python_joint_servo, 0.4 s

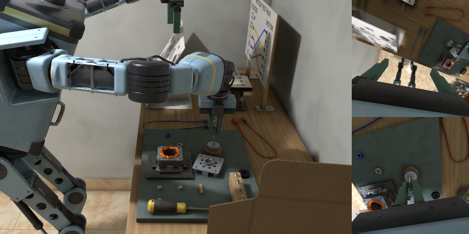R joints 120 37 -107 84 97 -77 -36, 571 -239 107, 0 1 -100, 99 -16 0, 14. L joints 129 13 -71 80 -78 114 -108, 482 46 375, 0 0 -100, 0 -100 0, 110. Torso joints 437. Base. Camera 232 -1248 734, 18 86 -48, 98 -19 3
right.servo_j([2.094, 0.654, -1.867, 1.462, 1.692, -1.352, -0.628])
right.gripper.move(0.014)
left.servo_j([2.250, 0.234, -1.237, 1.404, -1.353, 1.995, -1.879])
left.gripper.move(0.110)
torso.move(0.437)
base.move(0.000, 0.000, 0.000)

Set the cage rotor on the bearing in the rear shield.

right.servo_j([2.102, 0.655, -1.862, 1.464, 1.697, -1.362, -0.628])
right.gripper.move(0.000)
left.servo_j([2.250, 0.234, -1.237, 1.405, -1.353, 1.995, -1.878])
